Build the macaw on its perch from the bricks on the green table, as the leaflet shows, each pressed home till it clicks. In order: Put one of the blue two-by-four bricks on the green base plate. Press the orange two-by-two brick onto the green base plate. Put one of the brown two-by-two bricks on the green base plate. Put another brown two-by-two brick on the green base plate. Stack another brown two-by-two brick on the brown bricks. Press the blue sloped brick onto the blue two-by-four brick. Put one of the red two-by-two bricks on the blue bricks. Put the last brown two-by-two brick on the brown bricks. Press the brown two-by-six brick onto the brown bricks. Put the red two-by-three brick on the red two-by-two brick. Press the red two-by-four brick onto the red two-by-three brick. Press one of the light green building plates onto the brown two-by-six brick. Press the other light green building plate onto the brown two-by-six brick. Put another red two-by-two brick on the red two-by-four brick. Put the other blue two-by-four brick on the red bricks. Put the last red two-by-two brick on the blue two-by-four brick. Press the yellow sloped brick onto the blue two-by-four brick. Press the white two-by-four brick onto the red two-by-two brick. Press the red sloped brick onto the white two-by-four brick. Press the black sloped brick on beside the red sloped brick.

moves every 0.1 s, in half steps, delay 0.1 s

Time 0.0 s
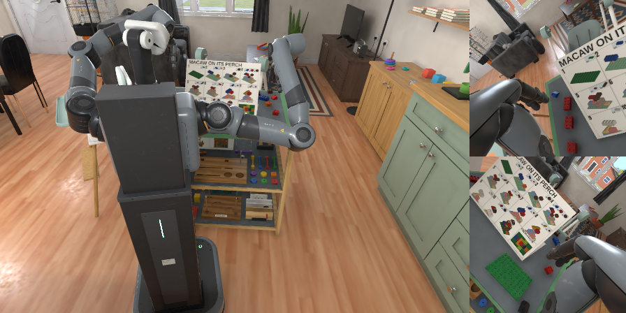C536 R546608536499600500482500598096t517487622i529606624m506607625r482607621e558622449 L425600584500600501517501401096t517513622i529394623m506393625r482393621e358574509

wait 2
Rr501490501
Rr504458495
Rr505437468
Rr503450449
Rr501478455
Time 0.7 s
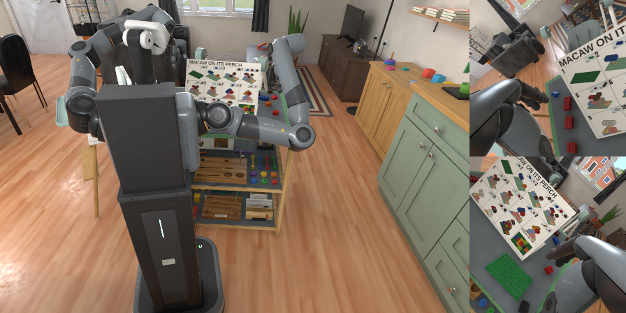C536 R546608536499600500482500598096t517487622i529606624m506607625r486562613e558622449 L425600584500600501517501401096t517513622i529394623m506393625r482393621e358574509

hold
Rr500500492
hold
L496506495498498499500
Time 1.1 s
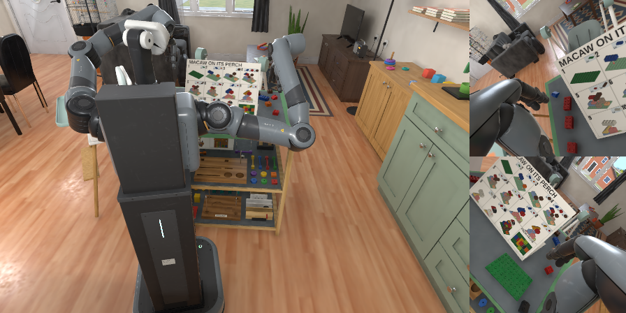C536 R546608536499600500482500598096t517487622i529606624m506607625r487540568e558622449 L425600584500600501517501401096t517513622i529394623m506393625r482393621e358574509

L490514486495496497500
L476530471489490495500
L461546452482484491500
L449562435474478489500
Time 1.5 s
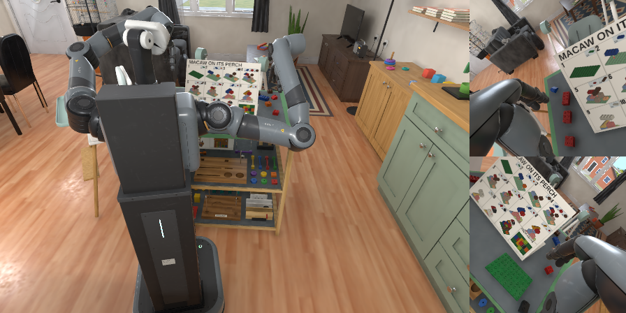C536 R546608536499600500482500598096t517487622i529606624m506607625r487540567e558622449 L423603581502600497521496402096t517513622i529394623m506393625r482393621e355575508

L441570421470474488500
L441574413468472491500
L442572407467470493500
L447572403464470497500
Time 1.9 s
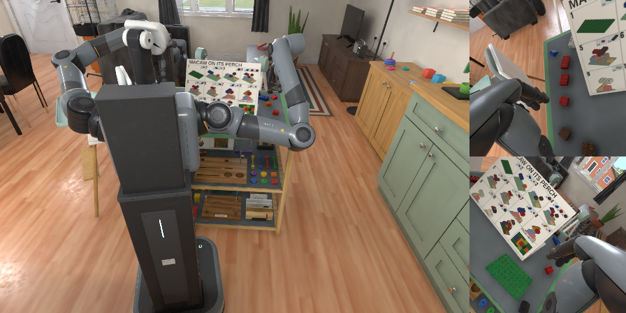C536 R546608536499600500482500598096t517487622i529606624m506607625r487540567e558622449 L412618564513597478537475410096t517513622i529394623m506393625r482393621e341582504

L450572400463470498500
L452574399463470498500
L457574402463470498500
L466576403462470497500
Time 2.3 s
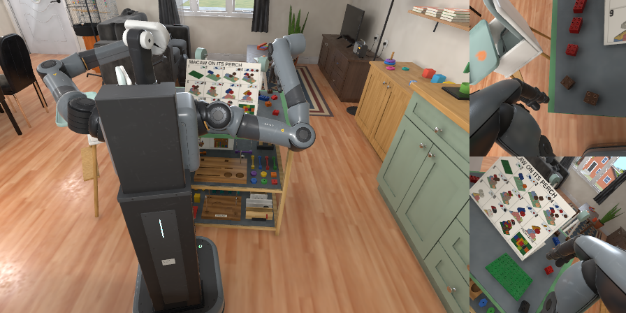C536 R546608536499600500482500598096t517487622i529606624m506607625r487540567e558622449 L401633542523588459554454430096t517513622i529394623m506393625r482393621e329590497

L474580406461468494500
L482586408458466492500
L491588412456466491500
L501592416457464490500
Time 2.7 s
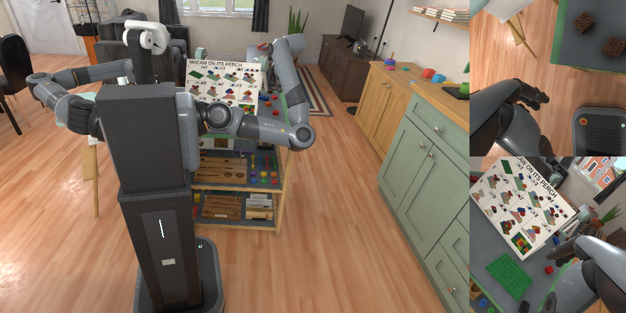C536 R546608536499600500482500598096t517487622i529606624m506607625r487540567e558622449 L396650521538573443565435460096t517513622i529394623m506393625r482393621e320599489

L508594420457462490500e478554467
L516592425458458488500e484554469
L522592431458456488500e487558468
L528594433459454486500
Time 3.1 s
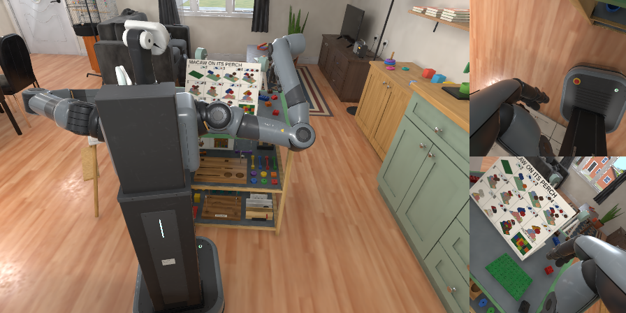C536 R546608536499600500482500598096t517487622i529606624m506607625r487540567e558622449 L399669504561549438565424502096t517513622i529394623m506393625r482393621e315611482

L531592435459452486500
L533590440458450488500
L534588446459446491500
L534586453458442492500
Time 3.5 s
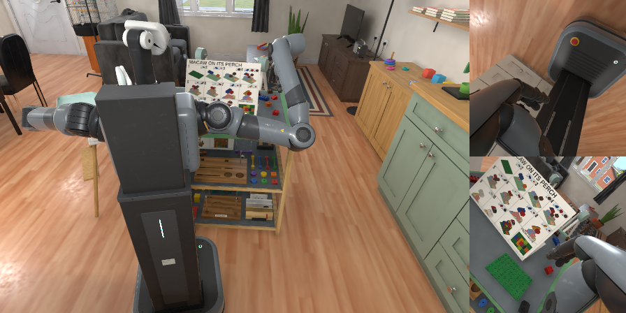C536 R546608536499600500482500598096t517487622i529606624m506607625r487540567e558623449 L406688491584524452548426547096t517513622i529394623m506393625r482393621e313625473

L532580461457438494500
L523580472455434496500
L513580482453430499500
L501578494455430500500
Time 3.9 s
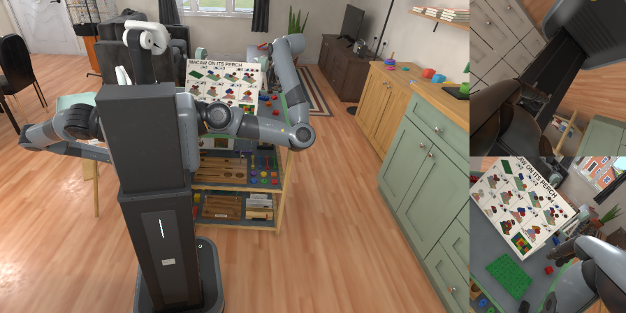C536 R546608536499600500482500598096t517487622i529606624m506607625r487540567e558623449 L413706483599510489514447583096t517513622i529394623m506393625r482393621e314638461

L491576504456430503500
L478576512457430504500
L467576519460432503500
L455574523463434503500
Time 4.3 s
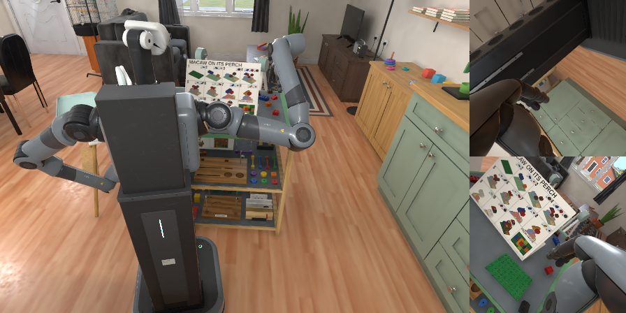C536 R546608536499600500482500598096t517487622i529606624m506607625r487540567e558623449 L412723485592515536468477592096t517513622i529394623m506393625r482393621e315647446

L447572528466436502500e517520447
L441572529466436502500
L436572526467438500500
L431570520469438500500
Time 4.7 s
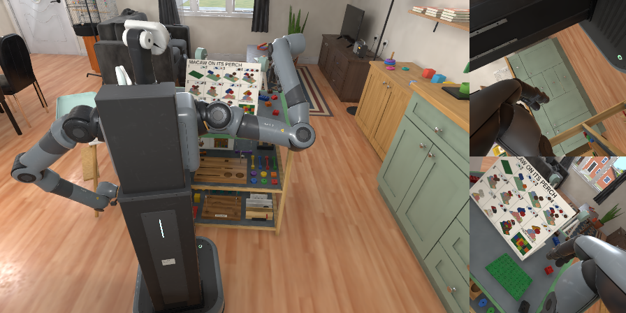C536 R546608536499600500482500598096t517487622i529606624m506607625r487540567e558622449 L400739491567531568429500570096t517513622i529394623m506393625r482393621e319652434

L427568515469440500500
L425568507469440497500
L427570499470438495500
L429572489468438494500
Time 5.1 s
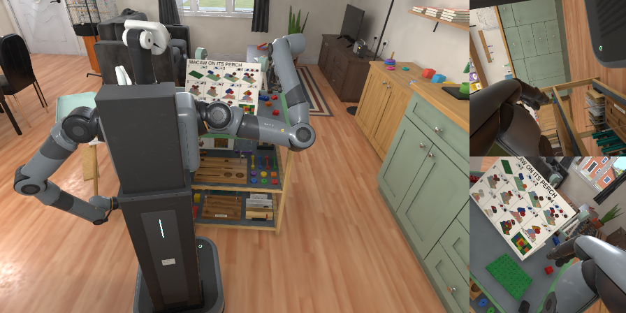C536 R546608536499600500482500598096t517487622i529606624m506607625r487540567e558622449 L384755494534549580406514531096t517513622i529394623m506393625r482393621e326657424

L433570482469440493500
L438572471469440493500
L446572459469440490500
L456572446468442487500
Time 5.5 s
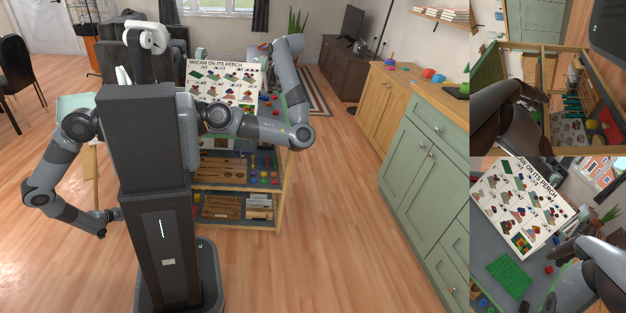C536 R546608536499600500482500598096t517487622i529606624m506607625r487540567e558622449 L369771489503567574404522483096t517513622i529394623m506393625r482393621e335662415

L468570438468442487500
L480568431468444487500
L488566424467444484500
L501562420470448484500e551516482
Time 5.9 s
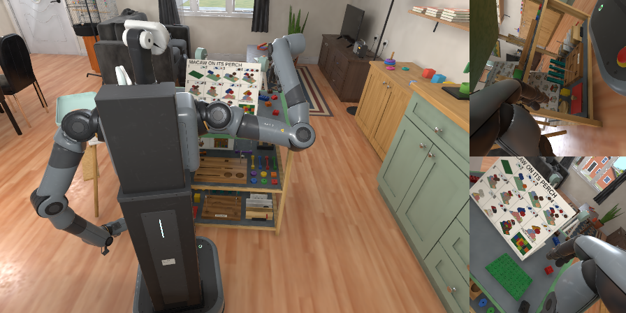C536 R546608536499600500482500598096t517487622i529606624m506607625r487540567e558622449 L361787474484584552423522441096t517513622i529394623m506393625r482393621e346667409

L515552420472454485500e548512483
L522542427475460487500e546508484
L521534440479468489500
L515526457484478492500
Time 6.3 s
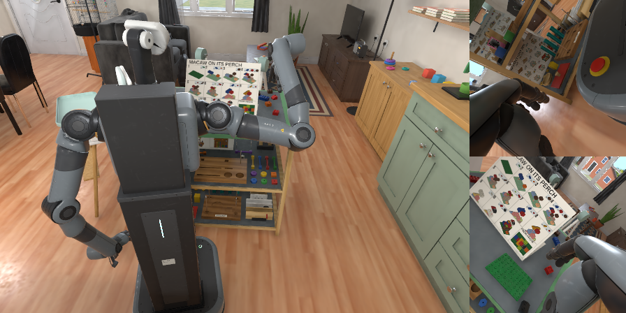C536 R546608536499600500482500598096t517487622i529606624m506607625r487540567e558622449 L364799456481594527451514414096t517513622i529394623m506393625r482393621e357670406

L508516472490486494500
L506508487495492497500
hold
hold
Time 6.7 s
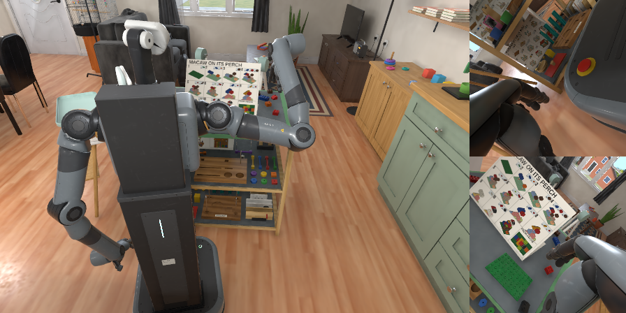C536 R546608536499600500482500598096t517487622i529606624m506607625r487540567e558622449 L366803449483597517463509408096t517513622i529394623m506393625r482393621e361671405

hold
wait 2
R500494500 L500496500
R500488500e500488500 L500488500e500488500
R500480500e498478499 L498480499e501478503
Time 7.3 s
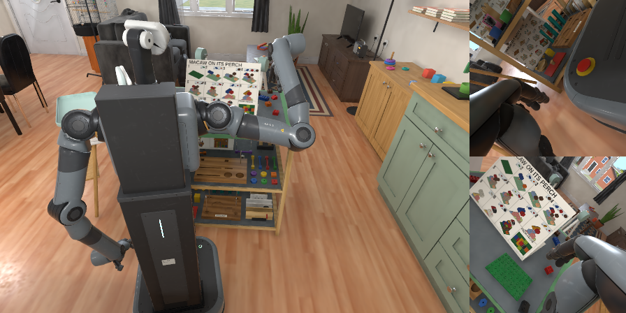C536 R546608536499600500482500598096t517487622i529606624m506607625r487540567e558622449 L366803449482597516463509408096t517513622i529394623m506393625r482393621e361671405

R498472499e499470497 L500472500e502472504
R498464499e500464500 L500464500e502464501
R500458500e500458500 L500458500e499458497
R500450500e502454504 L500450500e496452491
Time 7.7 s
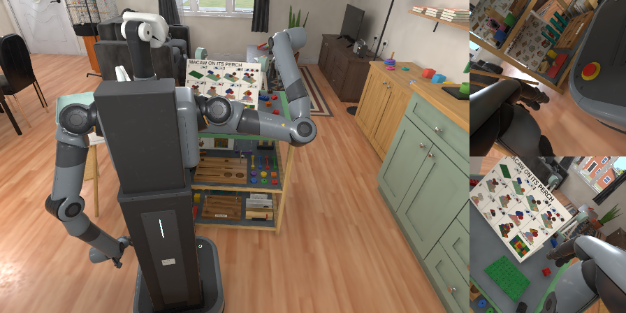C536 R546602536499600500482500598096t517487622i529606624m506607625r487540567e558616449 L366797449482597516463509408096t517513622i529394623m506393625r482393621e361665405

R500448500e501454506 L500448500e497450486
R500454500e501456503 L500454500e499454494
R500456500e500458500 L500456500e499458497
R500460500e500460500 L500460500e501460503
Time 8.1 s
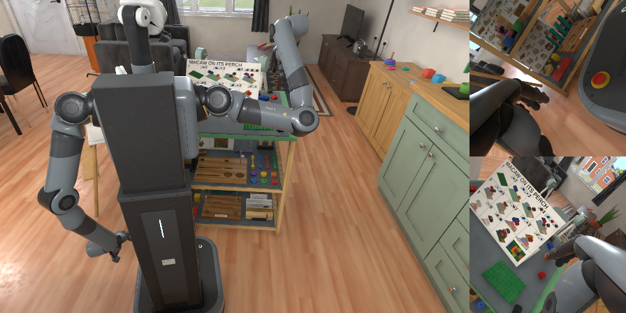C536 R546591536499600500482500598096t517487622i529606624m506607625r487540567e559606449 L366786449482597516463509408096t517513622i529394623m506393625r482393621e361654403

R500456500e500458500 L500458500e500458500
R500458500e500458500 L500460500e501460503
R500458500e500458500 L498458499e500458500
R500460500e500460500 L500460500e501460503
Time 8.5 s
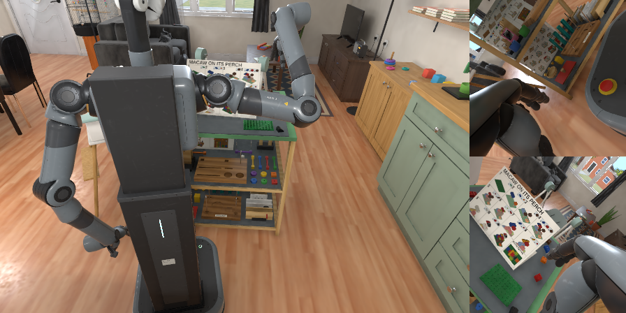C536 R546582536499600500482500598096t517487622i529606624m506607625r487540567e559597450 L366777449482597516463509408096t517513622i529394623m506393625r482393621e361645403

R500458500e500458500 L500458500e500458500
R500460500e500458500 L500458500e500458500
R500456500e500456500 L500456500e499456497
R498458499e500458500 L500458500e500460500
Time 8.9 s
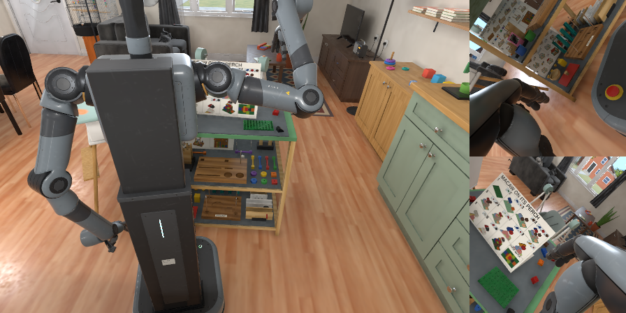C536 R546573536499600500482500598096t517487622i529606624m506607625r487540567e558588449 L366768449482597516463509408096t517513622i529394623m506393625r482393621e361636403

R498460499e500460500 L500460500e501460503
R499458502e500458500 L500458500e499458502
R499458502e500458500 L500460500e501460503
R500458500e500458500 L500458500e500458500
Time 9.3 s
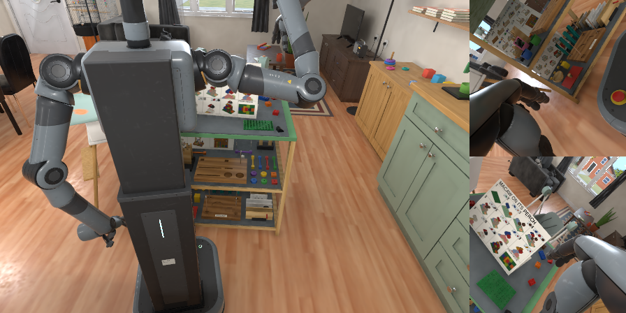C536 R546564536499600500482500598096t517487622i529606624m506607625r487540567e558579449 L366759449482597516463509408096t517513622i529394623m506393625r482393621e361627403

R500456500e500458500 L500456500e499456497
R500458500e500458500 L500458500e500458500
R500460500e500460500 L500460500e501460503
R500460500e499460497 L500460500e501460503
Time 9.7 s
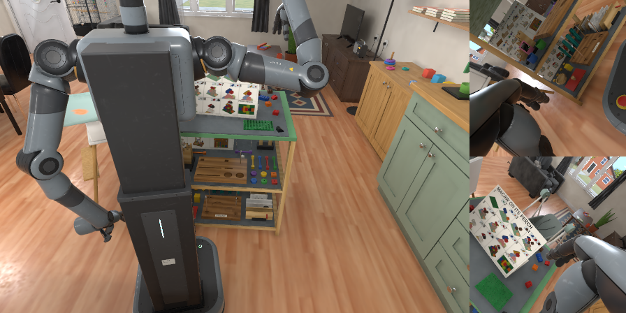C536 R546555536499600500482500598096t517487622i529606624m506607625r487540567e559570450 L366750449482597516463509408096t517513622i529394623m506393625r482393621e361618403

R500460500e499458497 L500460500e501460503
R500458500e500458500 L499458502e500458500
R500458500e500458500 L499456502e501458498
R500456500e500458500 L500456500e500456500
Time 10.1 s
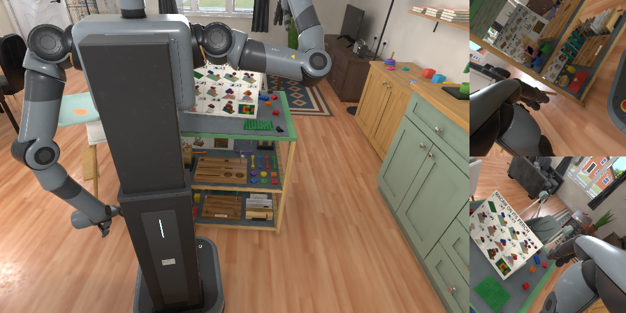C536 R546546536499600500482500598096t517487622i529606624m506607625r487540567e558561449 L366741449483597516463509408096t517513622i529394623m506393625r482393621e361609403

R500456500e500456500 L501456498e500456500
R500458500e500458500 L500458500e499458502
R500460500e499460497 L500462500e500460504
R498466499e498464496 L499468502e503466511
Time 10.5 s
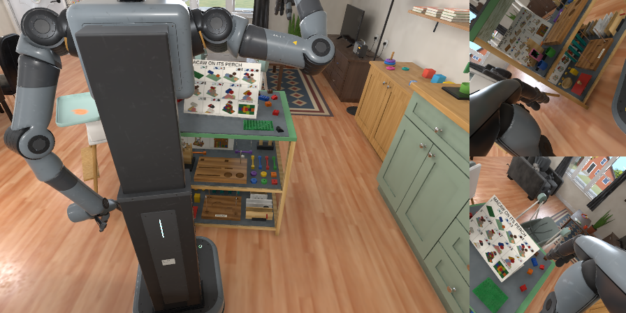C536 R546537536499600500482500598096t517487622i529606624m506607625r487540567e558552449 L366732449482597516463509408096t517513622i529394623m506393625r482393621e361600403

R498474499e499468494 L500472500e503472514
R500482500e499480497 L500482500e502480508
Re500490500 L500490500e502490501
Le501498498
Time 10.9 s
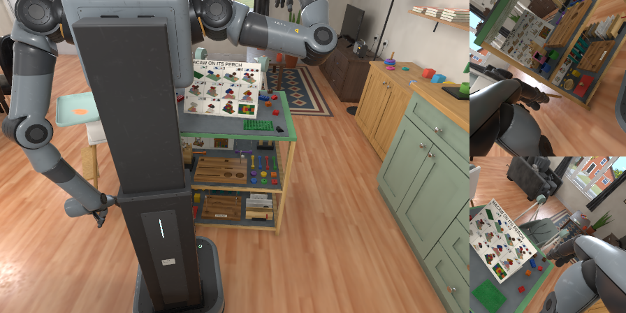C536 R546531536499600500482500598096t517487622i529606624m506607625r487540567e558545449 L366726449482597516463509408096t517513622i529394623m506393625r482393621e361594405

R500498500
hold
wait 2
B500500501
B500500505
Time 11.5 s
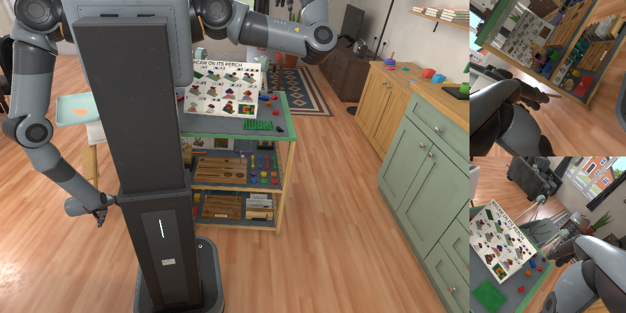C536 R546531536499600500482500598096t517487622i529606624m506607625r487540567e558545449 L366726449482597516463509408096t517513622i529394623m506393625r482393621e361593405

B500500510
B500500517
L500500500 B500500523
B500500528
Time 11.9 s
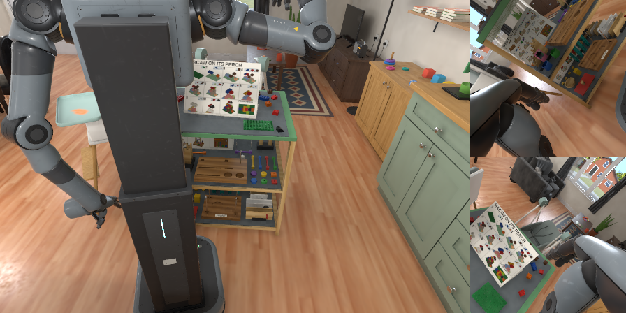C536 R542531540499600500479500598096t517487622i529606624m506607625r487540567e558545452 L365726447482597516466509406096t517513622i529394623m506393625r482393621e362593403

R499500502 B500500532
R499500502 L500500500 B500500537
B500500542
B500500547
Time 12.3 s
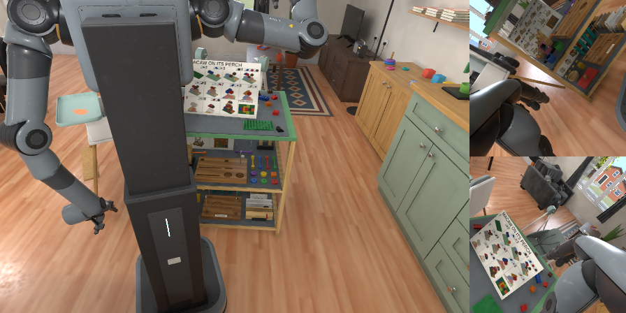C536 R531531550499600500469500595096t517487622i529606624m506607625r487540567e555545463 L364726439480597514476509403096t517513622i529394623m506393625r482393621e365593397

R497498501 B500500551
B500500556
B500500560
L501500498 B500500564
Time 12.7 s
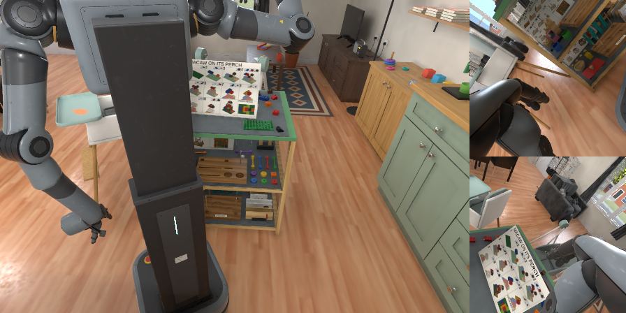C536 R511531564499600499454500589096t517487622i529606624m506607625r487540567e549545481 L364726428478597511491509401096t517513622i529394623m506393625r482393621e371593386

B500500567
B500500571
R497500501 B500500575
R497500501 B500500577
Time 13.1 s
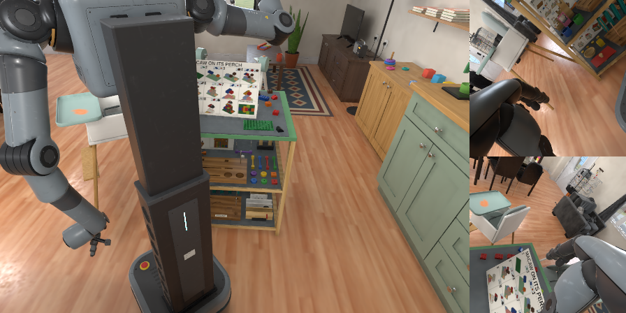C536 R483531576500600499437500578096t517487622i529606624m506607625r487540567e538545503 L367726414477597506511509401096t517513622i529394623m506393625r482393621e382593375

B500500579
B500500581
L498500499500498500500 B500500584
B500500586
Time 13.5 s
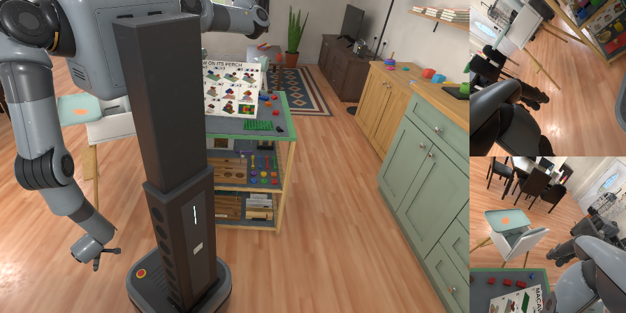C536 R447531583500600499421500561096t517487622i529606624m506607625r487540567e518545525 L373726398476597500535509407096t517513622i529394623m506393625r482393621e397593364

B500500587
B500500588
B500500589
B500500589
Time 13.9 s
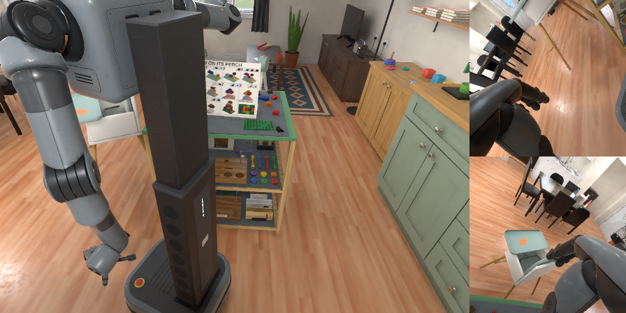C536 R408531581500600499408500538096t517487622i529606624m506607625r487540567e492545543 L384726383477597494558509419096t517513622i529394623m506393625r482393621e416593356

B500500589
B500500588
B500500588
B500500586
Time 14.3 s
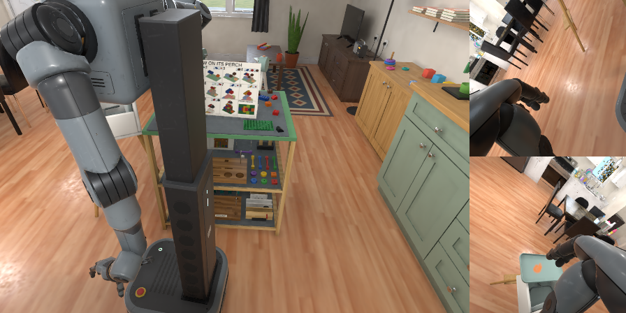C536 R370531569500600499401500513096t517487622i529606623m506607625r487540567e462545554 L399726371479597488577509437096t517513622i529394623m506393625r482393621e436593354

B500500583
B500500582
B500500580
B500500578
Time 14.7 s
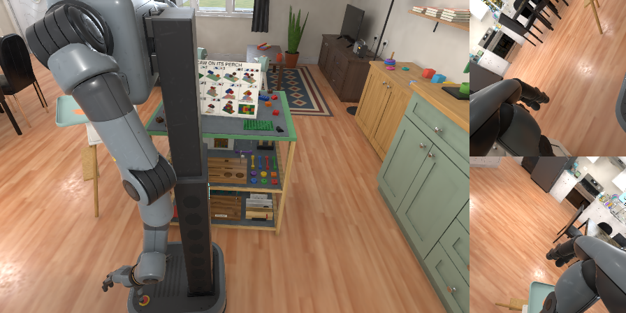C536 R339531549500600499401500488096t517487622i529606623m506607625r487540567e431545556 L415726364483597483590509457096t517513622i529394623m506393625r482393621e456593356

B500500575
B500500572
B500500568
B500500564
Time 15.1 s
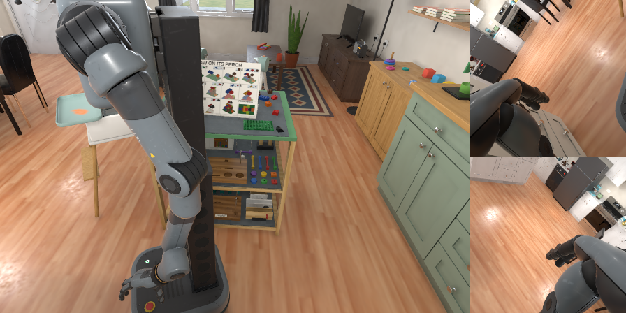C536 R316531525501600499406500467096t517487622i529606623m506607625r487540567e403545552 L430726361487597480597509478096t517513622i529394623m506393625r482393621e472593363

B500500559
R502500501 B500500556
B500500551
B500500546
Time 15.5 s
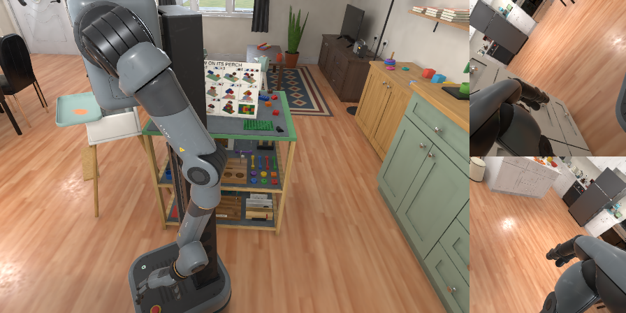C536 R301531503501600500413500451096t517487622i529606623m506607625r487540567e382545544 L443726362490597478600509496096t517513622i529394623m506393625r482393621e484593371

B500500542
B500500537
B500500532
R501500503 L499500502500502500500 B500500526
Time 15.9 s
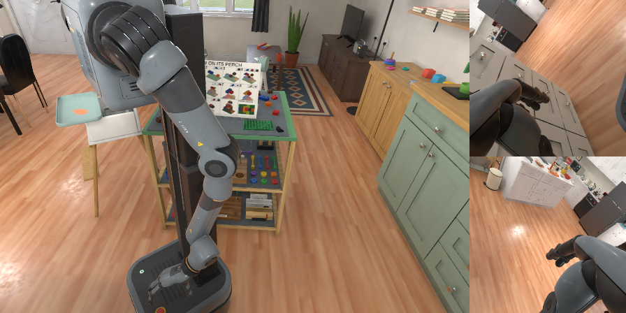C536 R294531486501600500420500441096t517487622i529606623m506607625r487540567e368545537 L451726363493597477599509508096t517513622i529394623m506393625r482393621e492593378

B500500521
B500500515
R502500501 L498498499 B500500510
B500500505
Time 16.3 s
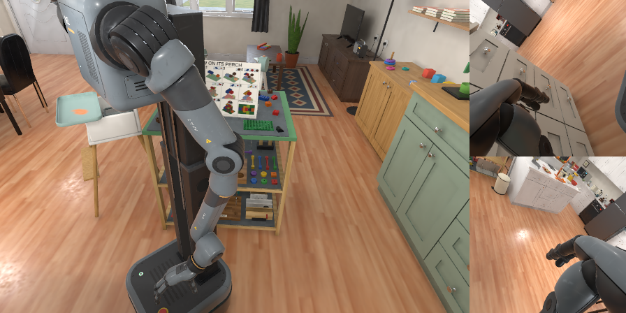C536 R291531478501600500423500436096t517487622i529606623m506607625r487540567e361545532 L455726364494597477599509513096t517513622i529394623m506393625r482393621e495593381

L500500500
hold
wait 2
B500500502
B500500504
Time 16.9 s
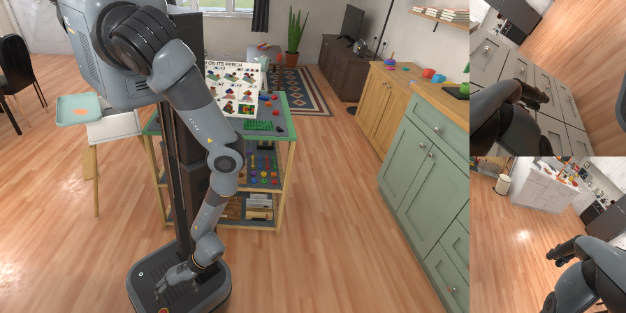C536 R291531477501600500424500436096t517487622i529606623m506607625r487540567e361545531 L455726364494597477599509513096t517513622i529394623m506393625r482393621e496593382

B500500505
B498500501
B493500495
B485500488
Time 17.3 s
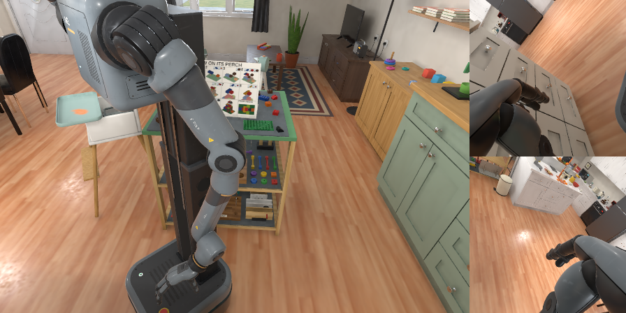C536 R291531476501600500424500435096t517487622i529606623m506607625r487540567e360545531 L456726365495597477599509514096t517513622i529394623m506393625r482393621e496593383

B477500481
B469501475
B462501469
R506498506 B455502465
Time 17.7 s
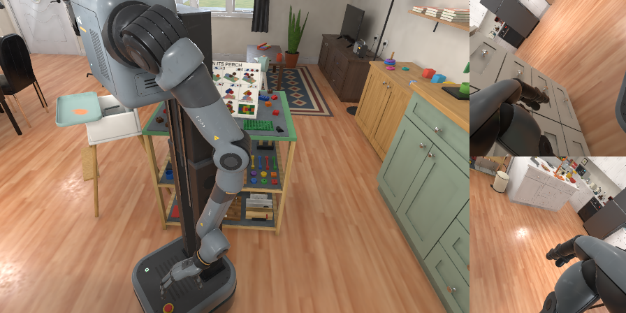C536 R299531488501600500421501439096t517487622i529606623m506607625r487540567e372545540 L460726369494597477599509509096t517513622i529394623m506393625r482393621e501593385

B450502463
B444502458
B439502455
B435503450
